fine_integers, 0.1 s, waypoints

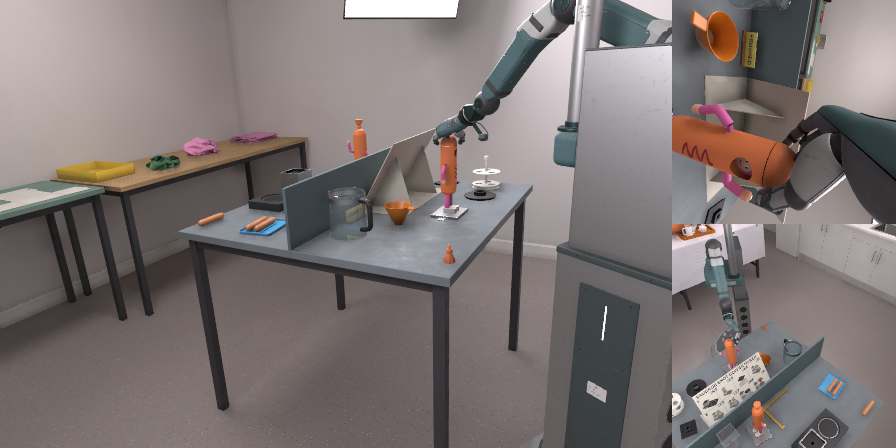R 45 745 263, 52 59 -62, -76 65 -1, 41, tips 15 8 124, 15 85 125, 6 43 74. Base. Camera -1065 -559 536, 43 85 -31, 88 -47 -7
4548,74463,26263,-9527,20672,4569,4119,1481,808,12412,1485,8514,12533,632,4340,7387,0,0,0

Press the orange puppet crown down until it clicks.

4435,74300,26650,-9548,20676,4586,4177,1466,830,12415,1527,8528,12534,634,4338,7356,0,0,-2
